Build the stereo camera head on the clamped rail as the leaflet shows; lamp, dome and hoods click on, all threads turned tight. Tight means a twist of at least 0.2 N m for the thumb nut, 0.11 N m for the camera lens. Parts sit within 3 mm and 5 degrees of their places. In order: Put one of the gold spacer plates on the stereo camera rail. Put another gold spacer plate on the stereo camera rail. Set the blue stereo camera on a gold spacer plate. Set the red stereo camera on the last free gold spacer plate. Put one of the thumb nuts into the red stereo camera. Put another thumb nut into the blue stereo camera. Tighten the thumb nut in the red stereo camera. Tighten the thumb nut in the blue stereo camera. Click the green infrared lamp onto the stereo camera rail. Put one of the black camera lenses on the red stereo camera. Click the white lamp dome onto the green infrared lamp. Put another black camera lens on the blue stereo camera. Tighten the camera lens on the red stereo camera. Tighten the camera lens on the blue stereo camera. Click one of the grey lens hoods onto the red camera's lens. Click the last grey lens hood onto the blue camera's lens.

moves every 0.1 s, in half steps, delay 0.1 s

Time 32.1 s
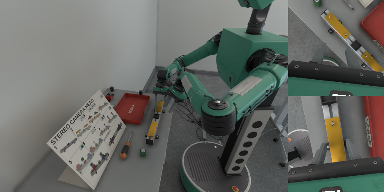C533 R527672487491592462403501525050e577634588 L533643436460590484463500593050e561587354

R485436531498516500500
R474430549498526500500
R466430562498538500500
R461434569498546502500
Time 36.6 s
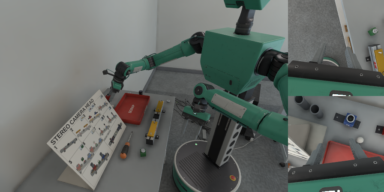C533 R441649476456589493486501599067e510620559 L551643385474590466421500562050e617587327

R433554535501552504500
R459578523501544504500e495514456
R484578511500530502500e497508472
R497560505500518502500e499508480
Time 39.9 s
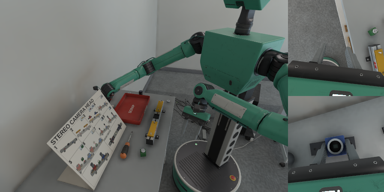C533 R417684486456589516533500594045e507623543 L551643385474590466421500562050e617587327

R502448500500496500500
R502422498500482500500
R503404495500466500500
R503390495500452500500
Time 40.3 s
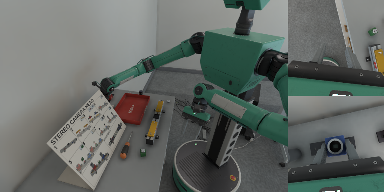C533 R417669486454588510520500598045e506618549 L551643385474590466421500562050e617587327

R505388495500440500500
R517394493502434500500
R533402491502432500500
R559428488500430500500
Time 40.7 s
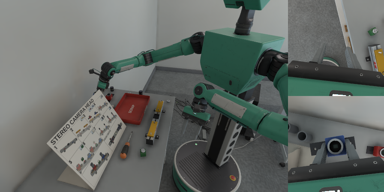C533 R419649485454588491480499598045e505611558 L551643385474590466421500562050e617587327

R582456491500430500500
R594484491500430500500
R596502491500430498500
R596512491500430498500
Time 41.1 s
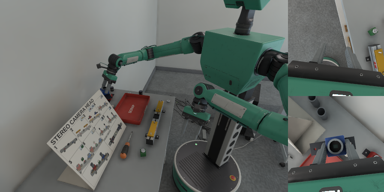C533 R435641483463588469435499576045e509605572 L551643385474590466421500562050e617587327

R594514493500430498500
R594514493500430498500
R596514494500430500500
R598516494500428500500
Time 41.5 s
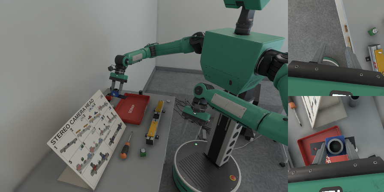C533 R457645481486588454404499527045e516603584 L551643385474590466421500562050e617587327

R597516496500430498500
R597514496502430498500
R597514498502430498500
R599514498500430498500
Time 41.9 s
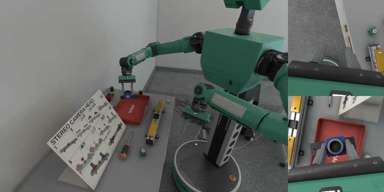C533 R475648481508588453402500482045e518602587 L551643385474590466421500562050e617587327

R601516500500430498500
R606516501500430500500
R606516503502430500500
R610516502502430498500
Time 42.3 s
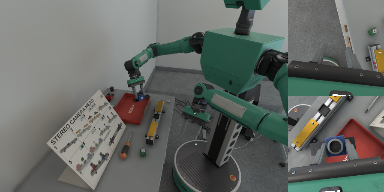C533 R499652482533588465428499431045e518604586 L551643385474590466421500562050e617587327

R614518502502432498500
R614522504502438498500
R606524503500444500500
R577532502500460500500
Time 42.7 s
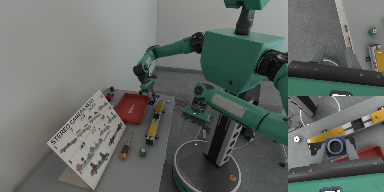C533 R519656483544588481461500408045e518608584 L551643385474590466421500562050e617587327

R547534502500478500500
R520522501500490498500
R506506501
hold
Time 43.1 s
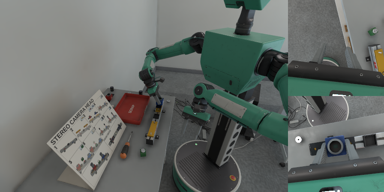C533 R528661483547587488476500403045e518612581 L551643385474590466421500562050e617587327

hold
R502502502
R500508502502500500500
R500510502
R502510500
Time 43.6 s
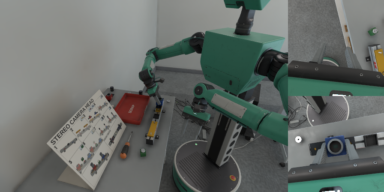C533 R528662483547587489476500403045e518612581 L551643385474590466421500562050e617587327

R502510500
R502510500
R502514500
R502518500
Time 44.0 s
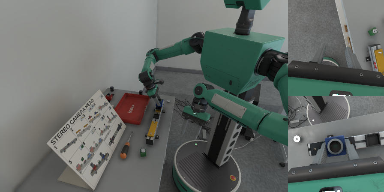C533 R528665483548587489476501403045e518613581 L551643385474590466421500562050e617587327

R502514500
hold
hold
R504502501502500500514
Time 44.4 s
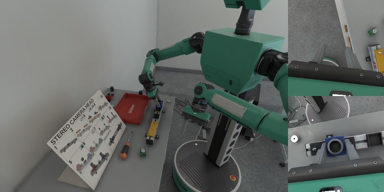C533 R527668483548587488476500403045e519614581 L551643385474590466421500562050e617587327

hold
hold
R502498500
R502486500
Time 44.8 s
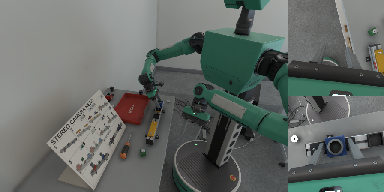C533 R528668483548587489476501403059e519615581 L551643385474590466421500562050e617587327

R502464500
R492448503500514502500
R477440508499534504500
R460448515501552506500
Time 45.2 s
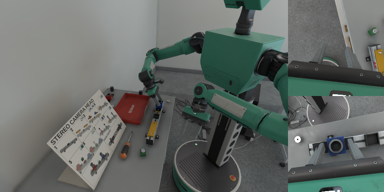C533 R527662483547587487472501404059e518612582 L551643385474590466421500562050e617587327

R445470521503562506500
R439488522503566506500
R439498522503566506500
R443504521503566508500
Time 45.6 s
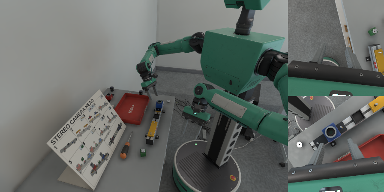C533 R516655487534590472435501424059e523602592 L551643385474590466421500562050e617587327

R445506523505566505500
R447504523505566503500
R447504523507568503500
R451504522507566503508
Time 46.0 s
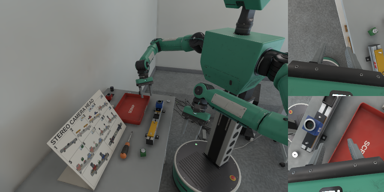C533 R503656492514592463406500465059e527596599 L551643385474590466421500562050e617587327

R453504522507566503500
R453504524506568501500
R453504524506568501500
R455504524508568499500
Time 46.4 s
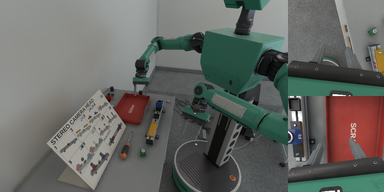C533 R492658497495594466401500514067e529593601 L551643385474590466421500562050e617587327

R457504523508568497500
R457504523506566497500e490512487
R457504525506568497500
R459502525505566495500
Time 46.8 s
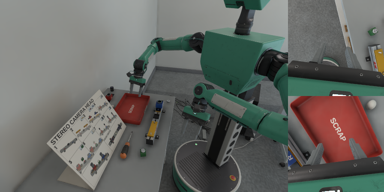C533 R482659502483596477420500560067e528595600 L551643385474590466421500562050e617587327

R461504525505566495500
R461504523503566495500
R461504525503568495500
R463504524503568493500
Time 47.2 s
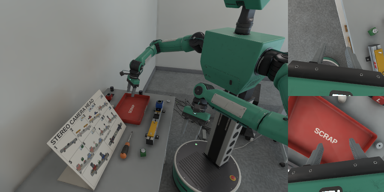C533 R473661507479597490458500591067e525599596 L551643385474590466421500562050e617587327

R463504524501568494500
R461502523499568494500
R461502523499566494500
R461504525499568492500
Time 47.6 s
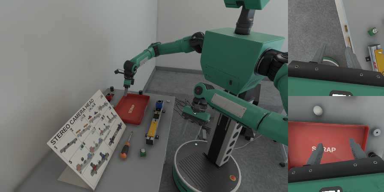C533 R464662512482598502507500600067e522604591 L551643385474590466421500562050e617587327

R463504522497566494500
R461504523497566494500
R461504523497566494500
R459502523495568495500
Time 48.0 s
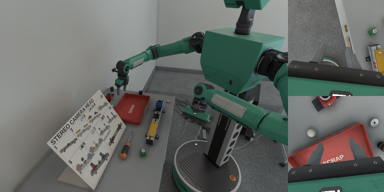C533 R455664517490599507554499584067e520608585 L551643385474590466421500562050e617587327

R457504523493568497500
R455504524493566497500
R454504526493566497500
R449504524494566499500
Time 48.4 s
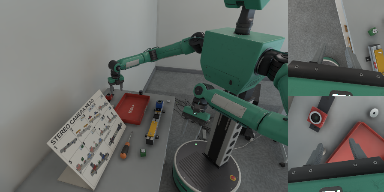C533 R445665522498600506588499547067e517612580 L551643385474590466421500562050e617587327

R444504527494566501500
R445504525494560501500
R447504525494554501500
R464502518496536503500
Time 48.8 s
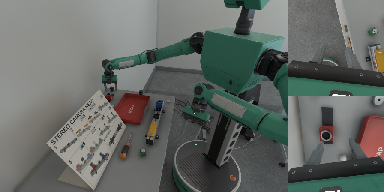C533 R433667527502600501600498501067e513613573 L551643385474590466421500562050e617587327

R485498508498516502500
hold
hold
hold
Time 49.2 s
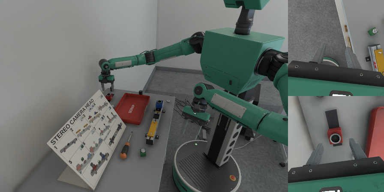C533 R428668530502600499599498484067e512613570 L551643385474590466421500562050e617587327

R500526500
R498552498
R500562498
R502554498
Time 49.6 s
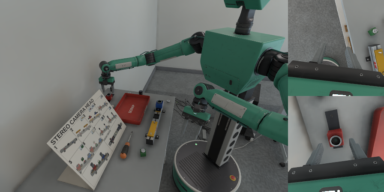C533 R428673530502600499599498484067e512615568 L551643385474590466421500562050e617587327

R504542499
R504530499
R504516499
hold
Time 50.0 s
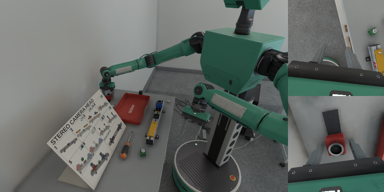C533 R428683530502600499599498484067e512618566 L551643385474590466421500562050e617587327

R502498500
R502496500500500502460
R502496500500500502460
R502496500500500500460
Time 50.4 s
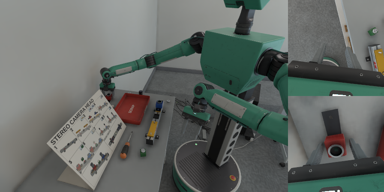C533 R428684530501600499599499484061e513619566 L551643385474590466421500562050e617587327

R504496499500500500460
R504496499500500500490
R502496500500500500490
R502496500500500500490
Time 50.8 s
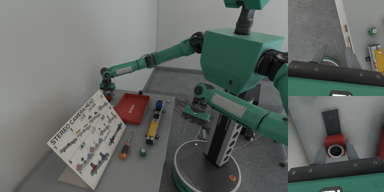C533 R428684530501600499599499484044e513619566 L551643385474590466421500562050e617587327

hold
hold
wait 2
R504476499
R506452497500498500500
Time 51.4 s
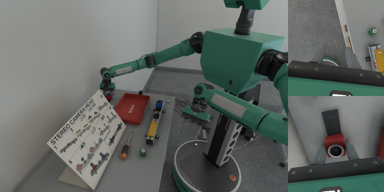C533 R427684530501600499599499484044e513619566 L551643385474590466421500562050e617587327

R516432483500484500500
R531426465500470500500
R548438444500456500500
R563456427500446500500
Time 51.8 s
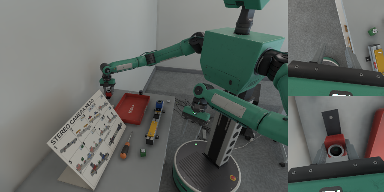C533 R430672526501600500600499495044e513615570 L551643385474590466421500562050e617587327

R568474422500440500500
R570482420500434500500
R566484420500432498500
R562484423500434498500
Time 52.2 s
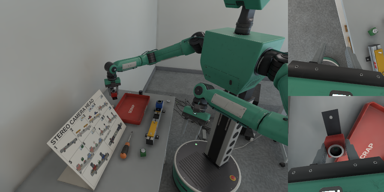C533 R446665509500600500590500544044e514615572 L551643385474590466421500562050e617587327

R563484425500434500500
R561486429500434500500
R558484432500434500500
R556484434500434500500
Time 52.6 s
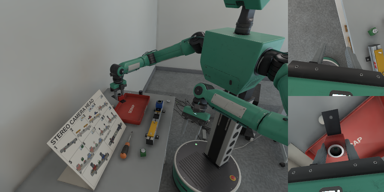C533 R457663495500600500563500578044e513615570 L551643385474590466421500562050e617587327

R558484432500432500500
R558486434500434500500
R556486434500434500500
R556486434500434500500
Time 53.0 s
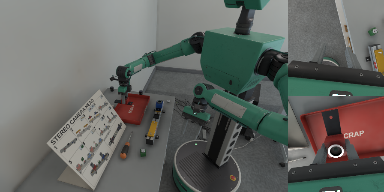C533 R470660479500600500512500599044e509616562 L551643385474590466421500562050e617587327

R556484434500434500500
R558486432502434500500
R559486430502434500500
R561484429500434498500
